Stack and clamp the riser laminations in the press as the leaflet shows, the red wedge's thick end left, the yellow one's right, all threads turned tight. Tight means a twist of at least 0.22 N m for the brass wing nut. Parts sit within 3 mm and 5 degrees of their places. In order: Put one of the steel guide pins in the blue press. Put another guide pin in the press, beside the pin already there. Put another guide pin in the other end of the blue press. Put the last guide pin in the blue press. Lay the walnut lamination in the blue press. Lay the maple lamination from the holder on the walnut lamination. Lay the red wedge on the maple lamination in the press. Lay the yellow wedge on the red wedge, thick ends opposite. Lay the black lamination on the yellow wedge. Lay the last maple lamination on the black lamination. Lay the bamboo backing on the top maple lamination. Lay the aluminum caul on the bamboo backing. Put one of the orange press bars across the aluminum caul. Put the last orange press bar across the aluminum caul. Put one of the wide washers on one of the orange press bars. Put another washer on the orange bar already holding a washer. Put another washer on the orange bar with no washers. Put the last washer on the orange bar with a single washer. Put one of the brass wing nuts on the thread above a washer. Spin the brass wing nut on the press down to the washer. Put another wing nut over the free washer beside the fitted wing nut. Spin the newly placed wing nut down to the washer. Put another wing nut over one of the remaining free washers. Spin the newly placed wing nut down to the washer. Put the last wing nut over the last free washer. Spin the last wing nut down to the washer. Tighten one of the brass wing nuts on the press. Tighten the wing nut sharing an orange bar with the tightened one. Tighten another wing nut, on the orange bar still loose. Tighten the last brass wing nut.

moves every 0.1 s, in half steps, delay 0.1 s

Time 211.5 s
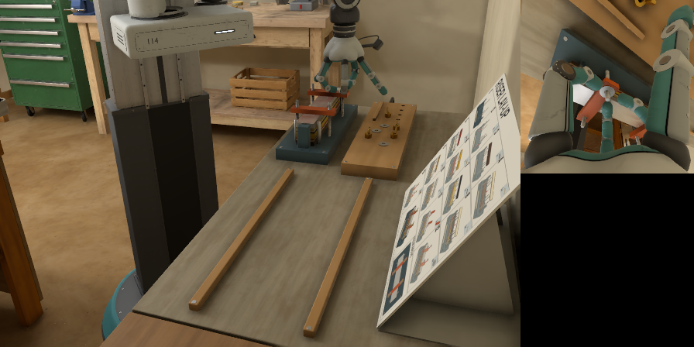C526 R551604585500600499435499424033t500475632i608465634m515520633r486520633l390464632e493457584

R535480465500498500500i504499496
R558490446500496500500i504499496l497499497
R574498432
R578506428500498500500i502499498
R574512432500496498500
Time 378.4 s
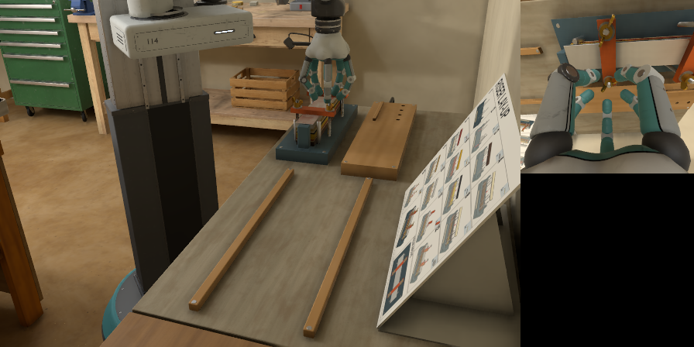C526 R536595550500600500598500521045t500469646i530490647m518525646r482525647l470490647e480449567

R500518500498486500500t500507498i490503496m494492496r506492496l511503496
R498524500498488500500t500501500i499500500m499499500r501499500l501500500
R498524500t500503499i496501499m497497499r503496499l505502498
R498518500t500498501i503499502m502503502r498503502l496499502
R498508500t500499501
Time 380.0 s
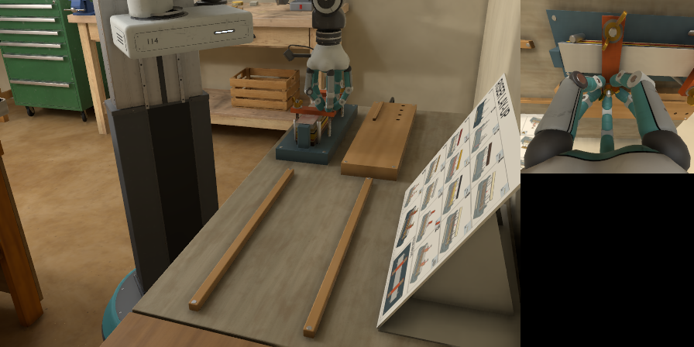C526 R537601550500600500595500530023t500482647i519494646m512517646r488516647l483495647e485452566

Rt500505500i495501500m498496500l506502499
Rt500505500i495502500m501500500r500501499l506502499
Rt500505500i495502500m500500499l507502499
Rt500506500i495502500l502501499
Rt500506500i494502500
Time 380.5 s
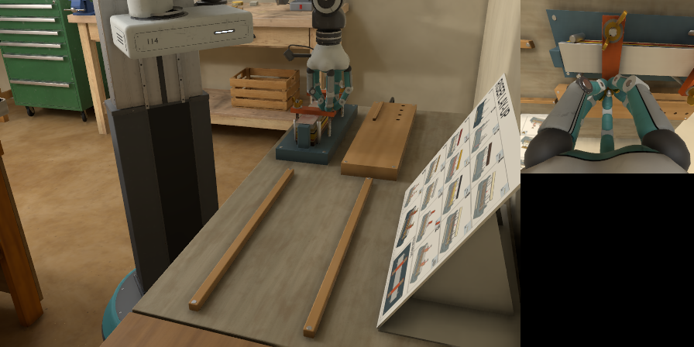C526 R537601550500600500595500530017t500489647i513496647m512516647r488516647l488496648e485452566

Rt500504497i494502497m497496498r503496498l508502496
Rt500509493i487503491m492490494r507489494l516504491
Rt500513490i481505486m489484490r512484489l523506486
Rt500514490i480506485m488484489r512484488l523507485
R498498502r512485489l522508485
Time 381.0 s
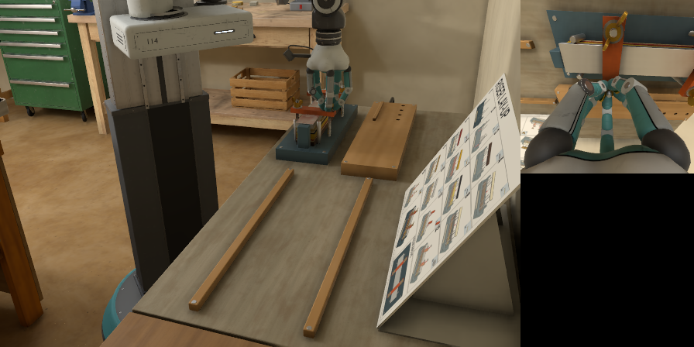C526 R537602550500600500595500530013t500492646i511498647m511513646r489513645l489497647e485452566

Ri481505487m488486490r512486490
Rt500513492r512487490
Rl522507485
hold
R498496502500512498500
R498496504500538498500
R498496504500556500500
R498496504502562500500m486488490r512486490
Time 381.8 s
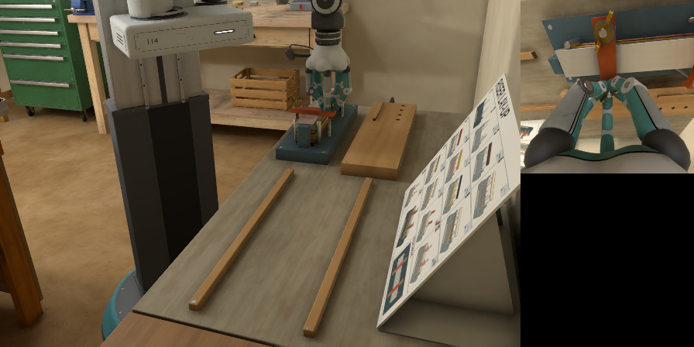C526 R537602550500600499599500512013t500492646i510496646m512512645r490515646l490497647e485452566

R500498504500550500500m485490490r510484489
R500498504500524500500i484509489m483491491r508483490
Ri486511489m482492490r506481489
R500496504500502498500i486512489r505480490
Ri487512489m481492490r504480490
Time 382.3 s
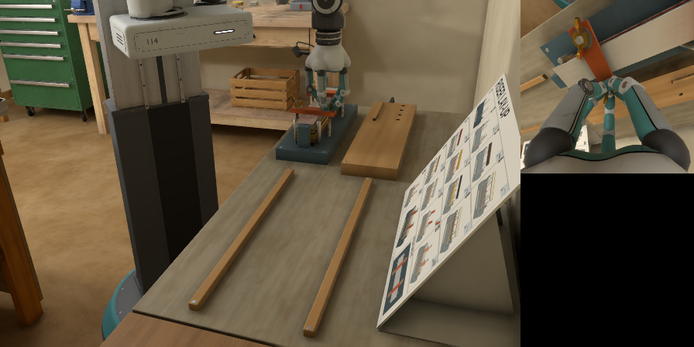C526 R537602550500600500599500485013t500493645i507493645m513511646r493517646l491498647e485452566

hold
R500498504502516500500i487513489r504479489l521506485
R500498504502540500500
R500498504500556500500i488515490r502478489l521505486
R502498506500562500500i489516490m481491489r500476488l522504485
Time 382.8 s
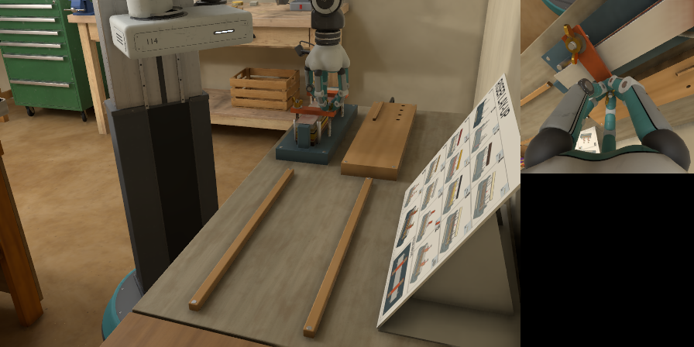C526 R536602551500600500595500467014t500493646i507492645m513512646r495520646l491498646e485452566

R504498506500552500500i490518490r497473488l522502485
Ri484512488m485487489r503478490l520504487
R504498500500512498500r503477489
Rm488490491
Ri482513486
